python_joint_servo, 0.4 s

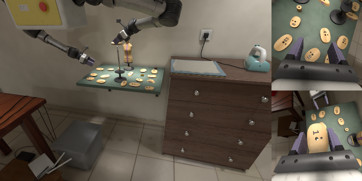R joints 38 71 -65 126 109 -41 118, 350 -200 1145, 0 81 -59, 100 0 0, 55. L joints 51 42 -109 102 -32 -8 -97, 388 73 945, 29 -78 -56, -94 -35 0, 67. Torso joints 572. Base. Camera -641 -605 1340, 83 23 -51, 25 -97 -3
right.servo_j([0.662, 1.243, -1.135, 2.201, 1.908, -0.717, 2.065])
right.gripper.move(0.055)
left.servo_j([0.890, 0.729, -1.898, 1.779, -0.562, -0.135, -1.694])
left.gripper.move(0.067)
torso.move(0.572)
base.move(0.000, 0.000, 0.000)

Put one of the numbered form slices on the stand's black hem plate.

right.servo_j([0.642, 1.236, -1.143, 2.184, 1.900, -0.700, 2.047])
right.gripper.move(0.049)
